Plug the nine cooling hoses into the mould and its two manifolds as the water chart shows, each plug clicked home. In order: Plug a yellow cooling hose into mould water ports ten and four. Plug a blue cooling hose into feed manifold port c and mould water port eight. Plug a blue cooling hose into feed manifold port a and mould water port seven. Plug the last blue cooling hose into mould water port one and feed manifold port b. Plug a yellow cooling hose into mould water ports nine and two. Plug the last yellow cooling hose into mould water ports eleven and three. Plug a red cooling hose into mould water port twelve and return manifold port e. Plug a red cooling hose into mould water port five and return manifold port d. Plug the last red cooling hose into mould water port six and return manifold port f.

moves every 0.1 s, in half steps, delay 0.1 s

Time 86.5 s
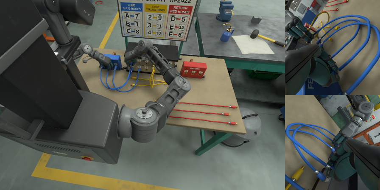C554 R480677450500597524400498508009t517533624i525556626m506559626r490543556e548641365 L433692455508596526403501525009t519467624i525444626m507442626r490457556e344641390

hold
R509490522 L496490526
R510490526506502498500 L497488530506498500500
R512488532508502500500 L497488537510498499500
R515488535510502499500 L494486542512498498500
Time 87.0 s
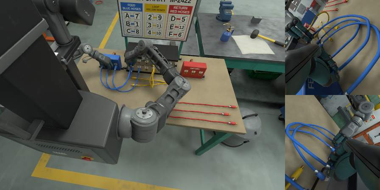C554 R481677450501597525400499507009t518534624i526556626m506559626r490543556e548641365 L433692456508596526403501526009t520466624i525443626m507442627r490457556e344641390

R516488537510504499500 L493486544512498498500
R516488539510504499500 L493484546
hold
hold
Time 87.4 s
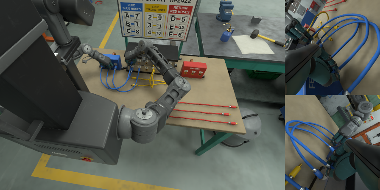C554 R481677452500596528400498507009t519534624i526557627m506559626r490543556e548641365 L432692456509595529404501527008t521465624i526442627m507441627r490457556e344641390

L495486544
hold
R513490529
R508494520502502499500 L493486538
R504498513500500500500 L492486534
R504498511
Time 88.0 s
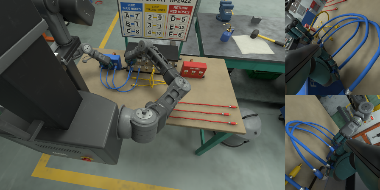C554 R481677451500596528400498507009t518534624i526557627m506559626r490543556e549641365 L432692457509595529404501527008t521465624i526442627m507441627r490457556e344641390

R504498511
hold
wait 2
R502498508 L497494516504498499500
R503500501500500500500t504545474m498474485 L500498506502500499500t501465482i493522490m498522488
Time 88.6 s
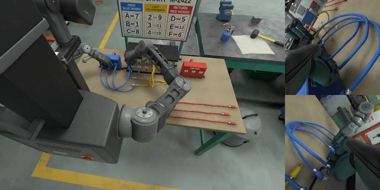C554 R481677451500596528400498507009t518534624i526557626m506559626r490543556e549641365 L432691457509595529404501527008t521465624i526442627m507441627r490457556e343641390

Rt502535483i494482491m499481490r500499502 L499498504t500487496i498508498m499508497
R503500501t499511496i497499498m500497496r500499505 Lt500501500i499498500m501499500
Rt497494500i500511500m500508499r500497509 L499502503500498500500t499502499i497496500m501495500
Rt498490500i500511499m500509499 Lt499504499i500495499m501494500
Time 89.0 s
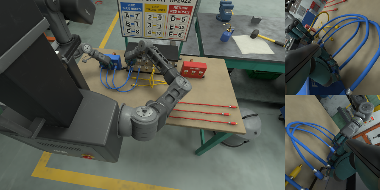C554 R481677451500596527400498507010t517534624i524558626m507560626r490542558e549642364 L432691457510595530404501527010t521467625i528441627m506442627r490457556e343641390

Rt498489501i500510499m500508500r500499505 Lt497510500i498487499m500488499r500502504
Ri499505499m500504500 Lt495510500i497488498m500491499
Rt500498500i500501500m500501500 Lt495505501i497494499m499495499r500502508
Rt500501500i500499500m500499500 Lt497500500i498501499m499500499r500501507
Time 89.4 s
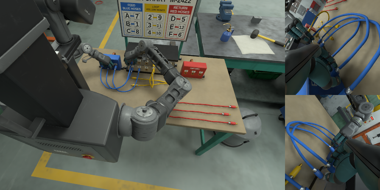C554 R481677451500596528400498507030t515524624i524570625m507570625r490540566e549642364 L432691458509595530404501527030t519475624i525430626m507431626r490458559e343642390

Li500504500r500501508
R499496498 L499494496t499498500m500501500r500500506
R498480488 L496470480498494501500m500501500r500500505e477480494
R500464479500504500500 L493446463497484499500r500500501e458472486
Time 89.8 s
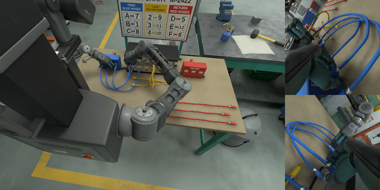C554 R481676451500596528400498507029t515525624i524569625m507569625r490540566e550642364 L432691457509595530404501527029t516475624i524431625m506431625r490460568e342641389

R500464475497514503500 L494448454497466497500r500500498e447472477
R502476474495526504500 L496468453494452495500r500500497e450478474
R506488477495534504500 L498478454494444494500r500500497
R507496483495536504500 L497480457494442494500
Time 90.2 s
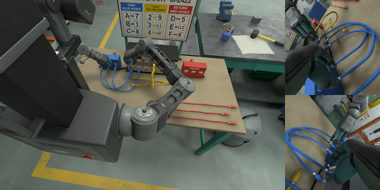C554 R481670446501597526401497517028t515525624i524569625m507569625r490540566e554640361 L431682449504596529400503505028t515475624i524432625m506431625r490460568e333636385

R505500484495536504500 L497480457494442494500
R505500484495536504500 L497480457494444494500
R506500486495536504500 L500480458496444493500
R506500486495536506500 L500480458496442493500
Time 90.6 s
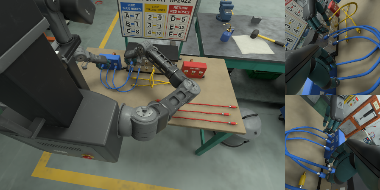C554 R483669443505597522409495542028t515525624i524569625m507569625r490540566e558639357 L430678439497597526407507464028t515475624i524432625m506431625r490460566e327634381

R506500486495536506500 L498480459494442494500
R506502486495536504500e512494490 L498482459494442494500
R506502486495534504500 L498480459494442494500
R507500487495532504500 L498480461494444494500
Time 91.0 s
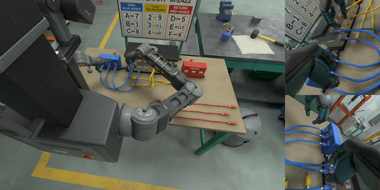C554 R484670439507598517424494565028t515525624i524569625m507569625r490540566e561639354 L429673430492598520431509429028t515475624i524432625m506431625r490460566e327636381

R505500488497526503500 L498482465494452495500
R503500491496520501500 L497486471497462497500e527500519
R503500495498512501500 L499492484497478499500
hold
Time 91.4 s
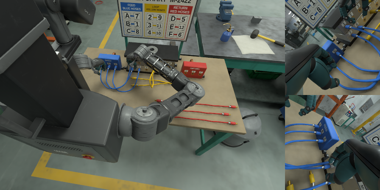C554 R485670437508599513438495578028t515525624i524569625m507569625r490540566e562639353 L429670423490599514460509409028t515475624i524432625m506431625r490460566e333638385

hold
hold
hold
R497500499
hold
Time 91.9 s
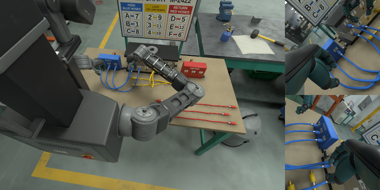C554 R485670437508599512440495580028t515525624i524569625m507569625r490540566e562639353 L428669422490599513463509407028t515475624i524432625m506431625r490460566e333638385

hold
hold
B500500497
B502500488
B505500474
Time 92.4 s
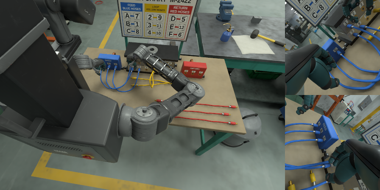C554 R486670436508599512440495580028t515525624i524569625m507569625r490540566e562639352 L429669422490599513463508408028t515475624i524432625m506431625r490460566e334638386

B507500460
B509500448
B510501438
B512502431
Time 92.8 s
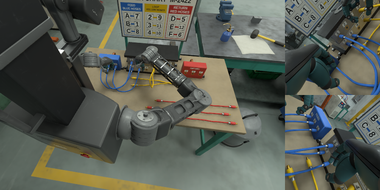C554 R503670432509599511451495587028t515525624i524569625m507569625r490540566e567639342 L445669426492599514451508413028t515475624i524432625m506431625r490460566e344638399

B512502426
B513502423
B512503423
B511504427
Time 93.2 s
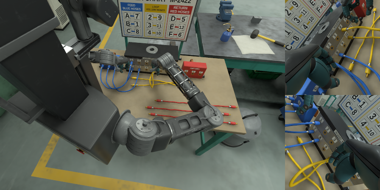C554 R530669421512599509471495596028t515525624i524569625m507569625r490540566e573639319 L472669427495599516433508426028t515475624i524432625m506431625r490460566e367638422

B509504433
B508504441
B507503450
B505502463
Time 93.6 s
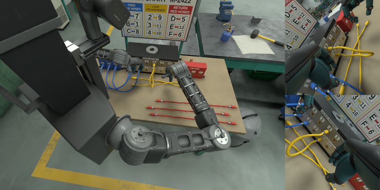C554 R549670406513599507490495599028t515525624i524569625m507569625r490540566e572639296 L494669423498599516421508440028t515475624i524432625m506431625r490460566e391638439

B502502476
hold
hold
hold
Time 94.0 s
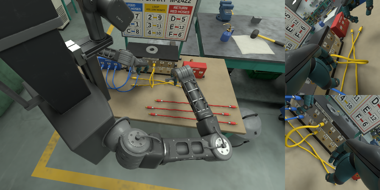C554 R554670400513599506496495600028t515525624i524569625m507569625r490540566e571639287 L500669421499599517417508445028t515475624i524432625m506431625r490460566e401638444

hold
hold
hold
R519514518499510502500 L511500511497484500500
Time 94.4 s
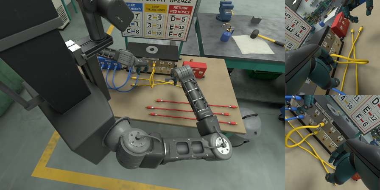C554 R554670400513599506495495600028t515525624i524569625m507569625r490540566e571639288 L500669421499599517417508444028t515475624i524432625m506431625r490460566e401638444

R541530535499520504500 L524500524496466499500
R560542550499528504500 L536498536494454498500
R567546558499532504500 L539498538494448498500
R568550559499534504500 L539500538493446499500
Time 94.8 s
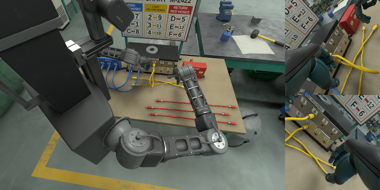C554 R564676408511599503511496599028t515525624i524569625m507569625r490540566e570641293 L505669426496599512434507425028t515475624i524432625m506431625r490460566e408639443

R567550558499532504500 L537500537493446499500
R560542550499528504500 L532500533494452498500e556498488
R547532540500522503500 L525500527496462499500
R525516523500514500500 L515500517498480499500
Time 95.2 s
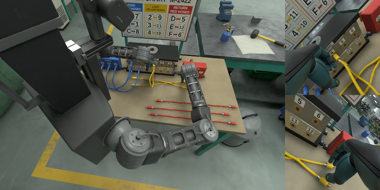C554 R577686419507600499532498595028t515525624i524569625m507569625r490540566e565645305 L512669433494600505466503406028t515475624i524432625m506431625r490460566e422641441

R509506507 L505502504500494500500
hold
hold
R494524482500504500500
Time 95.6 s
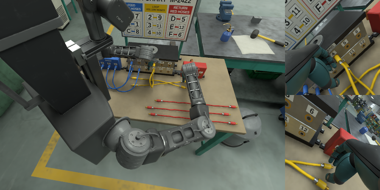C554 R579687421507600499536498593028t515525624i524569625m507569625r490540566e564645308 L513670434493600504471502404028t515475624i524432625m506431625r490460566e425640440

R489550466500508500500e504518465
R489564466
R494560482
R497548495500502500500
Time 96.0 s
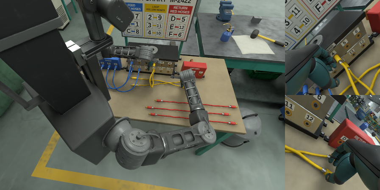C554 R577697415507600499539498592028t515525624i524569625m507569625r490540566e565648303 L513670434493600504471502404028t515475624i524432625m506431625r490460566e425640440

R497534498 L500498503
R498518496
hold
Rt501505500i500496500m500495500
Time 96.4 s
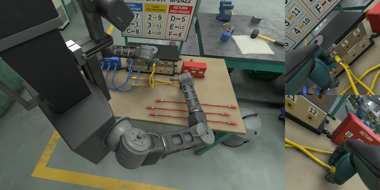C554 R577702415507600499540498592028t515525624i524569625m507569625r490540566e564651303 L514669434493600504471502404028t515475624i524432625m506431625r490460566e425640440

Rt500504500
Ri500496500m500495500
Rt500505500i500496500m500495500
Ri500496500m500495500
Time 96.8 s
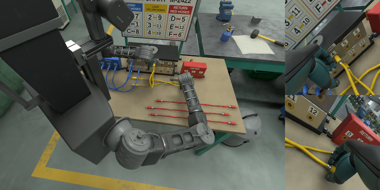C554 R577702415507600498540499592022t515526624i524565625m507563625r490540566e564651303 L514669434493600504471502404028t515475624i524432625m506431625r490460566e425640440

Rt500505500i500496500m500495500
Rt501507500i500495500m500495500
Ri500495500m500495500
Rt500508499i500495500m500499500
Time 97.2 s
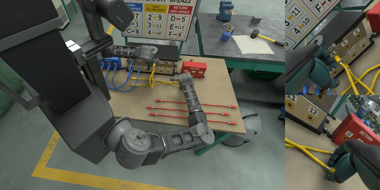C554 R577702415507600498540499592016t515527625i524559625m507558626r490540566e564651303 L514669434493600504471502404028t515475624i524432625m506431625r490460566e425640440

Rt500504499i500495500
Ri500495500
Ri500495500
Rt501510498i499499499m499496498
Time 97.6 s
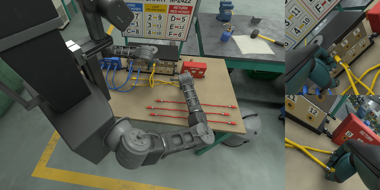C554 R577702415507600498540499592014t514527625i524554626m507558626r490540566e564651303 L514669434493600504471502404028t515475624i524432625m506431625r490460566e425640440

Rt501515496i499497498m499494497r500500498
Rt502521494i498496497m499492496r500500497
Ri499495498m500494498
R515502497500498500500r500500497 L510500497
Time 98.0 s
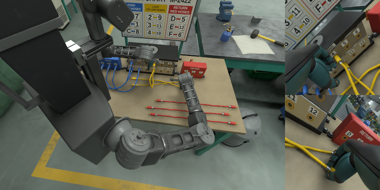C554 R577702415507600498540499592011t514529625i524554625m506557625r490541564e564651303 L514669434493600504471502404028t515475624i524432625m506431625r490460566e425640440

R539482493501496498500t502519495i499494498r500500497 L525498494
R565466485501496498500i498493497m499492496 L543496488
R583464479503494500500t501517496r500501497 L554496484
R591476475503494500500 L560498481
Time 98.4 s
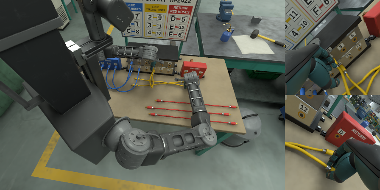C554 R586698412507600498538499593011t515530625i524555625m506558626r490541561e565649301 L520669433493600504471502404028t515475624i524432625m506431625r490460566e430640438

R589490474500492500500 L563502481
R588496475500492500500t501517495r500501497e508480496 L559516483
R590498477500494500500 L550536486501502498500
R591498475500494500500 L533550490
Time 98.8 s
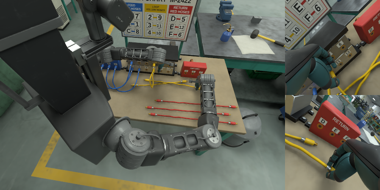C554 R605695407507600499533498595011t515530625i523555625m506557625r490542558e567645299 L532671429493600504471502404028t515475624i524432625m506431625r490460566e442639433

R589502474500494500500 L515558494
R587500477501494498500 L504552498e498516496
R583500479501494498500 L500544500
R564500484500494500500 L499530502
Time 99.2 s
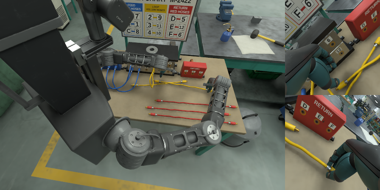C554 R624695402507600500528498596011t515530625i523555625m506557625r490542556e567642302 L536682428493600505470503405028t515475624i524432625m506431625r490460566e444643430

R530500491
L500504500
hold
L500500500
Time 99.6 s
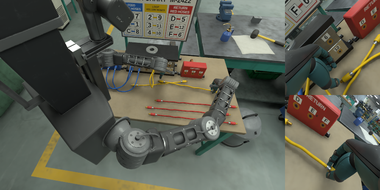C554 R629695400507600500526498596011t515530625i523555625m506557625r490542556e566641307 L536685428494600505470503405028t515475624i524432625m506431625r490460566e444645430

Rt500517495r500501499
hold
L504510501500498500500t500499500i499500500
L524544501500490500500t500494499i499502500m500503499r500500499
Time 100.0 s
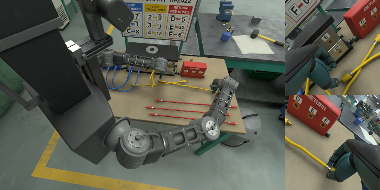C554 R629695400507600500526498596011t514530625i523555625m506557625r490543555e566641307 L536685428494600505470503405028t515475624i524432625m506431625r490460566e443645430

L534572502500484500500t500499500i499500500m500501500r500500501
L526574500500488500500t500494499i500502500m500503499r500500499
L510556500500494500500t500501500i501500500m500499500r500500501
L501532506t501495499i500503500m500502500r500500499
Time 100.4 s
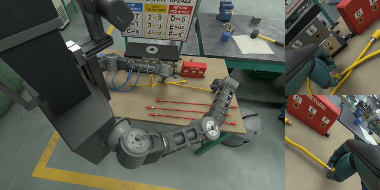C554 R630695400507600500526498596011t514530625i523555625m506557625r490543555e566641307 L541698428493600504478502402022t515471624i523433625m506434625r490460566e449649424

L501510511t500501500i500499500m500499500r500500501
L503502515t500495499i499502500m500502500r500500499
L505504517t500502501i500500501m500500501r500500501
L502506514t500502501
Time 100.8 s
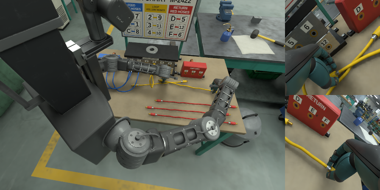C554 R630695400507600500526498596011t514530625i523555625m506557625r490543555e566641307 L541700430493600504478502402021t514470624i523434625m506434625r490460566e449650423

L499510507t501503501
L496516502e499500502
L494522498t502494500i500507499m500506499
Lt502494500
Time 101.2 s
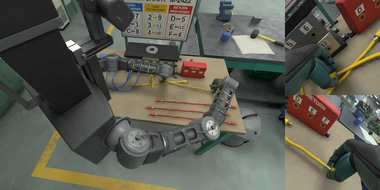C554 R630695400507600500526498596011t514530625i523555625m506557625r490543555e566641307 L542701431494600504478502402024t513473624i524434626m506434626r490460566e449649423

Lt502499500i500507500m500506500
Li500505500m500504500
Rt499517495 Li500505500m500499500
Li500506500m500499500
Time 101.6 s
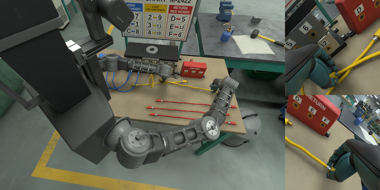C554 R630695400507600500526498596011t514530625i523555625m506557625r490543555e566641307 L542701431494600503478502402016t512473624i524443626m506440625r490460566e449649423

R498500499 Li500506500
Li500504500
Lt503493499i499504498m500504499r500500499
Lt503487498i498506497m500507498r500500497
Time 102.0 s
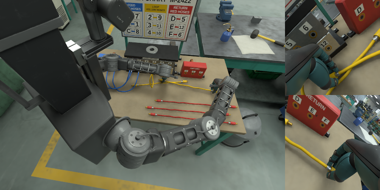C554 R630695400507600500526498596011t513530625i523555625m506558626r490543555e566641307 L542701431494600503478502402015t512473624i524447626m506439625r490460566e449649423

R497494498 L493508499t504484496i498507496m500508497
R494474501 L497470500i498507497r500500497
R487452494500498500500 L498428496503504500500t503485496r500500497
R470434476500490500500 L487398477501514498500t502488497i498506498m500504498r500500497e488464529
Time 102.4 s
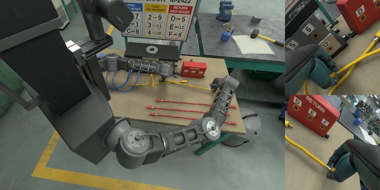C554 R629692400507600500526498596011t513530625i523555625m506558626r490543555e567640306 L542697431493600503478502402011t514470624i524447625m506442625r490460563e449649423

R450430453500482500500 L469394458500524500500r500500497e473464537
R434436432498474499500e522484395 L452400442500532500500t502487497i498508497r500500497e465470538
R424444422497470500500 L442412434500536500500t503486497m499505498e460476535
R418448417499470502500 L440442430499540502500t503486496r500499497
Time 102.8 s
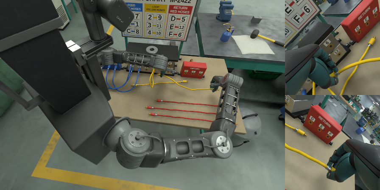C554 R618678390509600500512498599011t513530625i523555625m506558626r490543555e571638290 L535675422495600505460503408011t514470624i524446626m507442625r490460559e444642430

R413454416499468502500t502517495m500491496 L440472427499542502500i498509497m499506498
R407474411496466502500 L438494420499544502500
R401490412496464502500 L439500416499546502500r500499499e462506516
R398498412498464503500 L442504416499546502500e466504514
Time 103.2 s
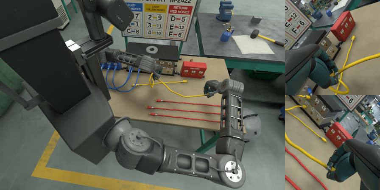C554 R599670372509600501489500599011t513530625i523555625m507558626r490543555e571634267 L522670406497600506434503425010t514470624i524446626m506443625r490459557e435642435

R399498415499466502500 L446502417499544502500
R396500418499466502500 L448502414499544502500t502486496r500499499
R401502425498468503500 L453500417499542502500
R416502439498472503500 L463500430500534500500
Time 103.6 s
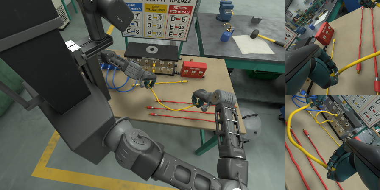C554 R578670354509600502465501594011t513530625i523555625m507558626r490543555e566628248 L511670388498600507414502450010t514470624i524446626m506443625r490457556e429643438

R438500456499480502500 L476500450500526500500t502487497m500505498
R468498480499488502500 L487500474t502491497i499507497m500503498
R489500494499496502500
L502500501499500502500
